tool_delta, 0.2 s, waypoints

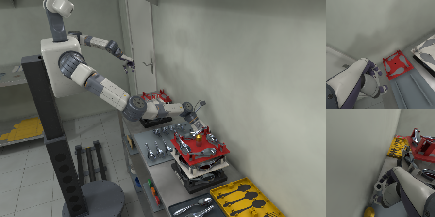R 229 780 1099, 47 87 17, 34 0 -94, 24, tips 15 20 124, 15 74 125, 6 43 74, -10 40 66, -22 39 60. L -284 559 1713, 0 100 0, -90 0 -44, 19, tips 15 -23 124, 15 -71 125, 6 -44 74, -10 -40 66, -22 -39 59. Base. Camera 847, -3 46 89, 100 5 0

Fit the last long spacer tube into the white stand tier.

R499500500500500500493t500506500i500497500m500500499r500500499l500500499 L500501499500500500501t500500500i500500500m500501500r500500500l500500499 B500500500
